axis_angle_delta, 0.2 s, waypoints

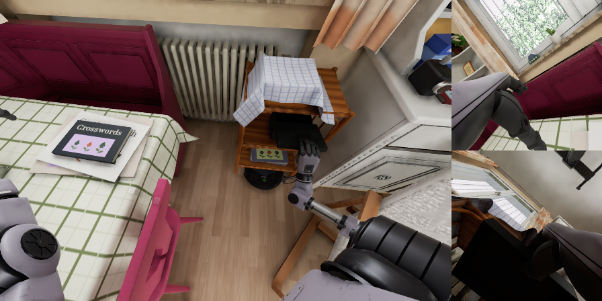R 312 -537 198, 72 -69 8, 2 13 99, 0, tips 15 37 124, 21 50 125, 5 49 125, -11 48 121, -29 52 109. L 871 248 476, 55 -15 -82, -80 18 -57, 96, tips 15 12 123, 26 -105 124, 5 -106 125, -16 -106 122, -40 -102 103. Base. Head -37 60. Camera 213 -41 783, 40 -30 -87, -61 -80 0

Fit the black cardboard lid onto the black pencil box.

right position: 2.8 -2.9 -0.3; rotation: 0.57 0.16 -0.81 0.4; thumb: 0.2 3.0 -1.4; index: -0.2 -1.9 -0.9; middle: 0.0 -0.7 -0.4; ring: 0.0 -0.6 -0.3; little: 0.0 -0.1 0.0
left position: 0.0 0.1 0.0; rotation: 0.58 -0.16 -0.80 0.1; thumb: 0.0 0.0 0.1; index: 0.0 0.0 0.0; middle: 0.0 0.0 0.0
